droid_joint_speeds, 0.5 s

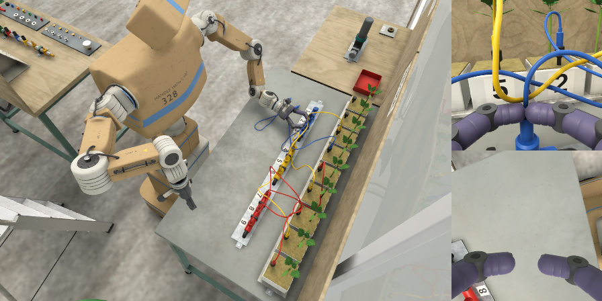R joints 118 50 -111 117 -81 12 -5, 362 -331 1040, 7 -1 -100, -94 34 -7, 18, tips 0 -18 130, 0 17 130. L joints 40 41 -98 72 58 -15 157, 569 309 929, 99 -14 -2, -14 -99 1, 0, tips 0 7 130, 0 -9 131. Torso joints 559. Base. Camera 712 -609 2083, -28 44 -85, 84 55 0

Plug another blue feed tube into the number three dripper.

[0.00, 0.00, 0.00, 0.01, 0.00, 0.00, 0.01, 0.86, 0.000, 0.000, 0.000, 0.000, 0.000, 0.000, 0.00, 0.42, -0.11, 0.63, -0.03, -0.06, -0.19, 0.83, 0.000, 0.045, 0.022, 0.000, -0.064, 0.037, 0.000, 0.000, 0.000, 0.000]
